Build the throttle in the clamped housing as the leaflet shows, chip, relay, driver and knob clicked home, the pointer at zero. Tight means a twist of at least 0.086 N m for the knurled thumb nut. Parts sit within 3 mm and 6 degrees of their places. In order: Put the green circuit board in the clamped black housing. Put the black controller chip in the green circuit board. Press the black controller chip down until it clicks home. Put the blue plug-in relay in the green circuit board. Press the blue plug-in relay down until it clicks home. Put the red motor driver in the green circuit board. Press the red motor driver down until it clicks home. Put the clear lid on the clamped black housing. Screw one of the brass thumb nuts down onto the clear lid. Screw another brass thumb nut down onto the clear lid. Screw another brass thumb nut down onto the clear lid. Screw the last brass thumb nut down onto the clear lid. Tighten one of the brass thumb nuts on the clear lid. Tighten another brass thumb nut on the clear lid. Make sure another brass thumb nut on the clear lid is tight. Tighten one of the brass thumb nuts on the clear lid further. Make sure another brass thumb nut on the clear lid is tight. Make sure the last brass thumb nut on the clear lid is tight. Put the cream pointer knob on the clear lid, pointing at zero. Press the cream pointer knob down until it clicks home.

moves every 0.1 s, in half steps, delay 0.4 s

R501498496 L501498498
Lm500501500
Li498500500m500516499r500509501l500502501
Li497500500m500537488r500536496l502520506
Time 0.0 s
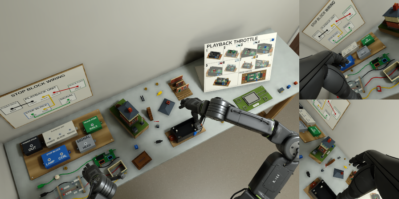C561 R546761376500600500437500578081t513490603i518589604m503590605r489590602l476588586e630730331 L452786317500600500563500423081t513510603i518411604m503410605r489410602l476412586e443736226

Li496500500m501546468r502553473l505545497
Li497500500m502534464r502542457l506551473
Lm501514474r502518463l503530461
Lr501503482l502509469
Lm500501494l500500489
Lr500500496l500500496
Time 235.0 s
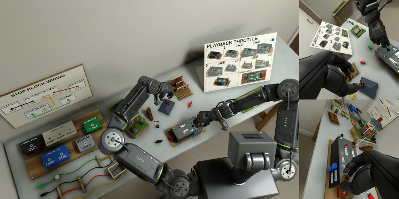C561 R572832394500600500400500507019t512523605i520554605m506555605r492534555l482533549e647734389 L524794414500600500413500452023t513479604i520443605m506443605r492467556l482467550e468750340

R506498500500480500500t500503499m500501500
R503500497500480500500t500499501
R503500499500482500500m500499500
R503500499500482500500
R503498499500482500500
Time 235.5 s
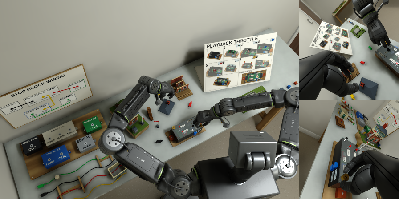C561 R573832395500600500400500493016t513526604i520554605m506556606r492534555l482533550e665762394 L525794415500600500413500451023t513479604i520443605m506443605r492467556l482467550e468750340

R501498498500474500500t500504500i500498501m500497500
R501500498501442498500t500506500i500496501m500494500
R501500498501404498500t500506500i500495500
R499502497500388500500t500506500m500494500
R497502495497394503500t500502499i500496499m500498499
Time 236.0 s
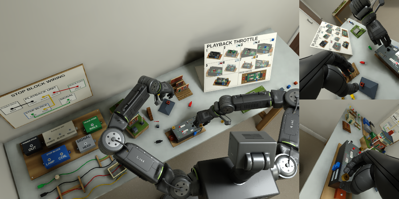C561 R573832395500600500402500479018t513524605i520554605m506555605r492534555l482533550e666766394 L525794415500600500413500452023t513479604i520443605m506443605r492467556l482467550e468750340

R500502494497426503500t500507497i499494498m499497498r500500499l500500499
Rt500512496i499493498m499496498r500500497l500500498
R501500496t501515495m500496498
Rl501500498
Rr500500498l501501498
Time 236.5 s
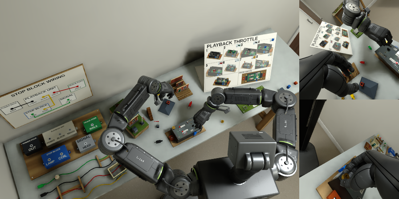C561 R572832395501600500429501429009t513528605i520551606m506549606r492534555l482533550e658775398 L524794415500600500413500452023t513479604i520443605m506443605r492467556l482467550e468750340

Rr499500498
R501500496503518499500r499500498l500500498
R501500496503548499500e530482493
R501500498503584499500r500500498l500500498
R501500498502614501500
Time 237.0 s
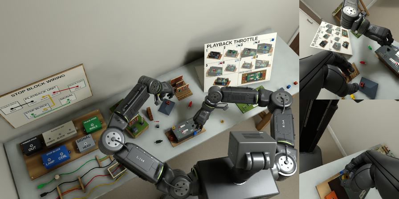C561 R572832395500600499443499418008t513528605i521549606m505548605r492534552l483533547e654777398 L525794415500600500413500452023t513479604i520443605m506443605r492467556l482467550e468750340

R500500500501628503500e551434479
R500502500499626504500t503514495r500501498l500501498e535432482
R501502498499618504500e527478488
R499502497499620504500
R498502499501628503500
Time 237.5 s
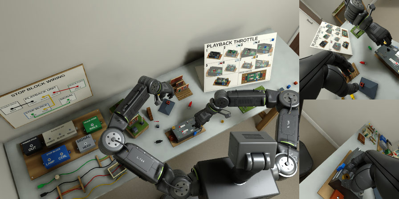C561 R573832395502600501411502455007t511529605i521548605m506549605r492534549l482534545e661772396 L525794414500600500413500452023t513479604i520443605m506443605r492467556l482467550e468750340

R499500502503638503500t505513496m499494498r500501500l500501500
R499500502505646504500e424518528
R499500504505648504500e379460530
R497500501503648503500e330382518
R499500502504646501500e302336488
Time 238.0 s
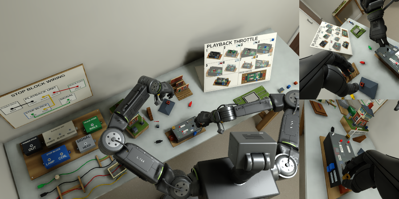C561 R573832395503600499409503542007t510530604i521548605m506550605r492535547l482534543e666768394 L525794414500600500413500452023t513479604i520443605m506443605r492467556l482467550e468750340

R503500503507646498500e297340459
R505498504507636498500t506514495r500501499e325378443
R505498504507620498500t506512496i499498499m500496498e369428449
R504498501504584499500t502505499i499499500m500498500r499500500e419464465
Rt499500500i500499500m500501500r500499501
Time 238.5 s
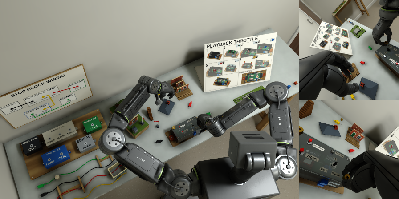C561 R572832395500600497491503600007t511529605i520547605m505549605r492536547l482535543e641757399 L525794415499600500413500452023t513479604i520443605m506443605r492467556l482467550e468750340

R502498501502494501500t499499500i500500499
R501496498502448501500t500499500i500501500m500502500e517478493
R503496497500408500500t501499500i500502500m500503500e540468494
R503498497500380500500t501497500i500504500m500504500e579484509
R503498497500364500500e625518528
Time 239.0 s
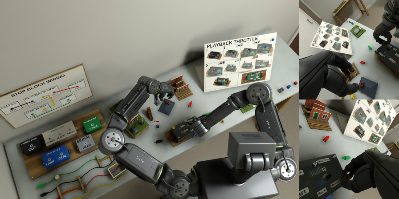C561 R572832395500600499553500585009t511528605i520548606m505549605r491536547l481535543e616741390 L524794414500600500413500452023t513479604i520443605m506443605r492467556l482467550e468750340

R505498497500358500500t500498499
R505498497499356502500i500502500r500500502l500498502e645526514
R506500496499354502500t501500500i500502500r500498503l500499502e640530504
R504500495499352502500t501501500r500499505l501499504e623534498
R505500497499354502500t501501500r500499503e569502489
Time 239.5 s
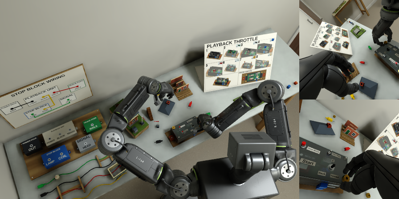C561 R572832395501600499483501598017t511523605i520552605m505554605r492535548l482535543e627738391 L524794414500600500413500452023t513479604i520443605m506443605r492467556l482467550e468750340

R502498501501386504500m501501500r500499502
R497496501502426507500i500501501r500500502l500500501e468450481
R496496501500456506500l500500501
R482498498504472508500l500500501e480500504
R485498499503476503500r500500501l500499502e514532515
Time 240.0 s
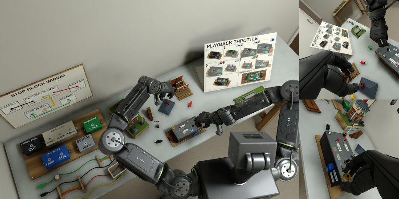C561 R573832394503600499410504542018t512523604i520554605m505554605r492534552l482534547e653742392 L525794414500600500413500452023t513479604i520443605m506443605r492467556l482467550e468750340

R506500502500476500500e620664537
R516498501499474497500t501504500e621668529
R520500502496476499500t500507499e585634515
R512500502498476499500e539576504
R503498497500476500500t500501500r500500501e516550503
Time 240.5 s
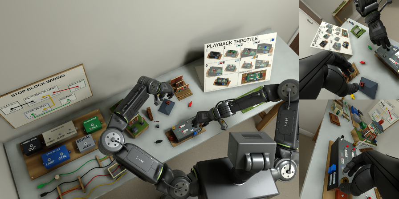C561 R571832395499600502400499503023t512519605i520555606m506554605r492534554l482533549e649737390 L524794414500600500413500452023t513479604i520443605m506443605r492467556l482467550e468750340

R501498496500476500500
R501500498500470500500t500501500i500497500m500498500e507546504
R503502499500440500500t500505500i500494500m500496500
R503502499500404500500m500495500
R499502497500388500500t500501499i499498499m499500500
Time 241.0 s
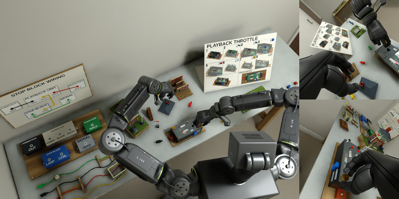C561 R573832395500600500401500485018t512525604i520555606m506555605r492533555l482533550e664761394 L525794414500600500413500452023t513479604i520443605m506443605r492467556l482467550e468750340

R497504495497392501500t501504498i499496498m500499499r500500499l500500499e432540522
R498504493497422501500t501509497i499495498m500497498r500500497l501500498
Rt501511496m500496498
Ri499496499r500500497l501500498
Rt500511497l500500498
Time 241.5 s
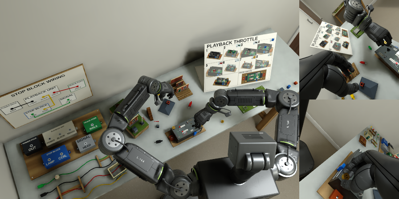C561 R573832395501600501423501436012t513527604i520551606m505552605r492533556l482533550e661773397 L525794415500600500413500452023t513479604i520443605m506443605r492467556l482467550e468750340

Rm500499500r500500498l500500498
Ri500496499r500500498l500500498
R501500498503510499500t502521491i499491497m500494497r500500498
R501500498503532499500t504535481i498484493m499487493r500501498l500501499
R501502498502556501500t506540474i497481491m499484491l500501499
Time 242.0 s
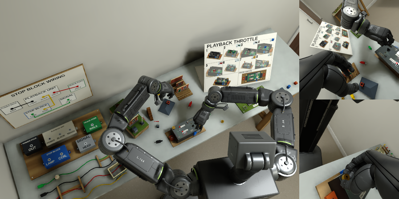C561 R572832395500600499443499418009t513527604i519550605m505549603r492533552l483533547e654775398 L525794415500600500413500452023t513479604i520443605m506443605r492467556l482467550e468750340

R501502496502578501500t506538476l500501499
R501500496500588500500t510535479i496481492m500488494r499501499l500501499e547464484
R499500497500586500500t512531483i499482493m501490495l500501499
R498500499499568502500t513528486i499485494m501492496r500501499l500501499
R500502500501540503500t512524489i501487495m500494496r500501499
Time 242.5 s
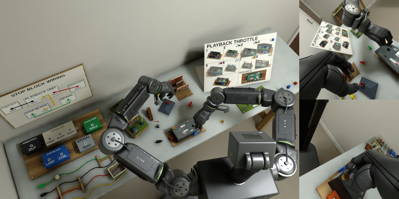C561 R572833395500600500428500431003t507532602i519549604m504545602r492534549l482534544e657775398 L525794415500600500413500452023t513479604i520443605m506443605r492467556l482467550e468750340

Rt512516495i504491497m500498499r500501499
Rt510508498i502494498m500502501
R503502490501502498500t509505499i500495499m500503502
Rt509503500i499496499m500504502
R502502492t509501500
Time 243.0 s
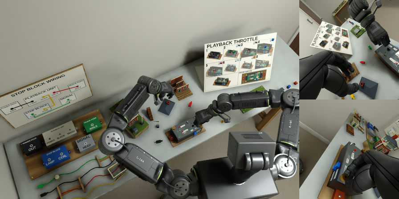C561 R572832396500600500404500473000t506534602i518549605m505543601r492535548l482535543e664767395 L524794415500600500413500452023t513479604i520443605m506443605r492467556l482467550e468750340

R504502493500504500500t508500500i500498499m500503501r500500501l500499501
R504502495500532500500t508500500r500499502l500499502
R506502494501564498500t509505499i500497499r500499503e504474495
R504502493500566500500t510511497i499494498m500497498e506486496
R502502492501544503500t511519493i498490497m500493497r500501500
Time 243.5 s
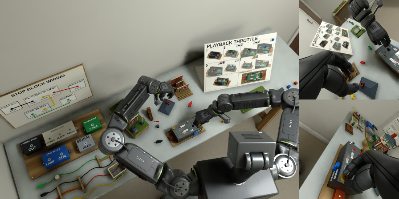C561 R572832396500600500403500474004t507531603i519549605m505547604r492536547l482535543e664767395 L524794415500600500413500452023t513479604i520443605m506443605r492467556l482467550e468750340

Rt511524489i497486494m500490495r500501498l501500499
Rt512522490m500494497
R501502492500502500500t513517493i498488496m500498499r500500498l500501498
Rt513514495i499490497m499500500
R501502492500512500500t513510497i499493498m500502501r500501499
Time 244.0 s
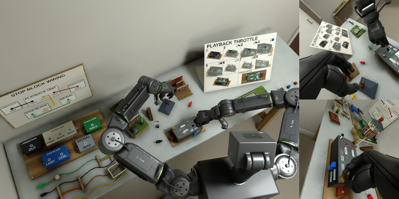C561 R572832396500600500400500507002t507533603i520549605m505544602r492535550l482534545e666764394 L525794415500600500413500452023t513479604i520443605m506443605r492467556l482467550e468750340

R502504492499546497500t511506499i499494498m500503502
R501502492501570498500t509503499i499496498m500504502
R500502494500562500500t508502500i500497499
Rt508501500i500497499r500499501l501499501
Rt509505499i500496499r500499502l501499502
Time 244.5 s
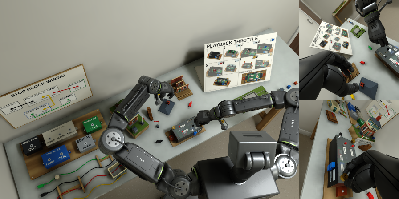C561 R572832396500600500401500510001t507532603i519549605m505544602r492536547l482535543e666764394 L525794415500600500413500452023t513479604i520443605m506443605r492467556l482467550e468750340

Rt511511497i499494498m500498499
Rt511514495i499493497m500497498r499500500l500501500
Rt511514495i498492497m500497498r499501499
R499502491500528500500r500501498l500501499
R498502493500564500500t511515494i498490496m500498499l500500499
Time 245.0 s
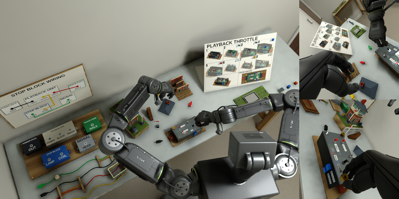C561 R573832396500600500409500542006t508530604i520549605m505548604r492535549l482534544e666768394 L525794415500600500413500452023t513479604i520443605m506443605r492467556l482467550e468750340

R498500493502570501500t511517493i498489496m500498499
R497500495501548503500
Rt512516494m500499500
R496500494t513515494
Rt506514495i499491497
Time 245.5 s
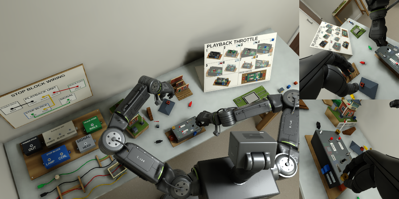C561 R573832396501600500420501560002t508532603i520549605m505544602r492536547l482535543e665769395 L525794415500600500413500452023t513479604i520443605m506443605r492467556l482467550e468750340

Rt506512497i499492498m500500501
R496500494500512500500t506509497i499494498m500502501e482494505
R496502492500546500500t507506498m500502501e453478514
R497502495500570500500t507504499i499496499m500503501e420456518
R497500495500560500500t507503500i500497499m500503501
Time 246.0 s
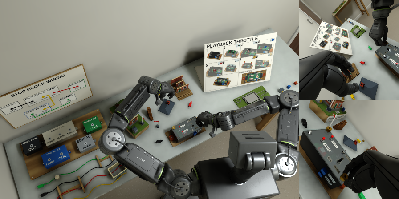C561 R573832396500600500430500571001t507532603i520549605m505543602r492536547l482535543e662772396 L525794415499600500413500452023t513479604i520443605m506443605r492467556l482467550e468750340

Rt507505499i499496499m500501501r500499501l500500501
Rt508507499
Ri499496499
Rt508506499r500501499l500500499
Rt507503500i500497499m500501500l501500500
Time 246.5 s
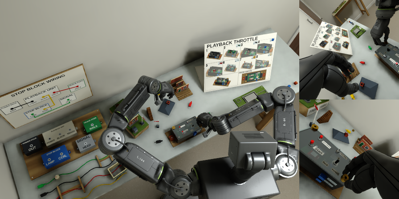C561 R573832396500600500455500589004t505531603i520548605m505547604r492536547l482535543e653767398 L525794415500600500413500452023t513479604i520443605m506443605r492467556l482467550e468749340

R497502497500528500500t507502500r500500501l501499501e460470501
R497502495500564500500t507501501i500498500m500502501r500499503l501499502e402416497
R497502497501570498500l500499502e391404492
R499502497503548499500r500499503l500499502
Rt508502500l500499502
Rt508502500i500499500r500499502l500500502
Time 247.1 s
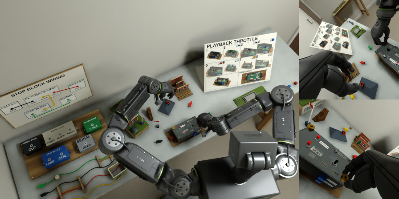C561 R573832396500600500459500591004t506531603i520548605m505547604r492536547l482535543e650765399 L525794415500600500413500452023t513479604i520443605m506443605r492467556l482467550e468750340

hold
R499502497t507502500r500500501l500500501
R497502497500512500500t507502500r500500501e477482494
R499502497500546500500e433452480
R499502497500570500500r500500501l501500501e407438469
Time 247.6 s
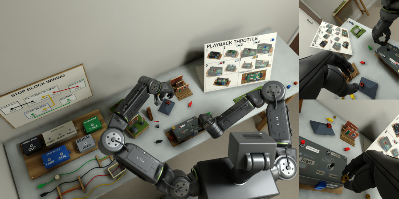C561 R573832396500600500491500600006t505529604i520547606m505549605r492534552l482533547e637753398 L525794414500600500413500452023t513479604i520443605m506443605r492467556l482467550e468750340

R499502497500560500500
Ri499500500
R500502500500514500500t505503500
hold
hold
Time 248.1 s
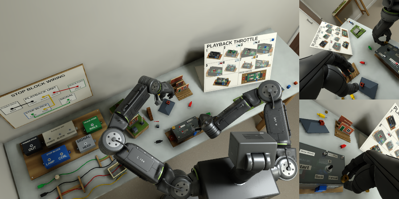C561 R573832396500600500505500600007t506528604i521547606m505549605r492534553l482533548e629747395 L525794414499600500413500452023t513479604i520443605m506443605r492467556l482467550e468750340

R503502499500540500500e459480482
R503502499502572501500e433472472
R501502498502568501500e437474473
hold
hold
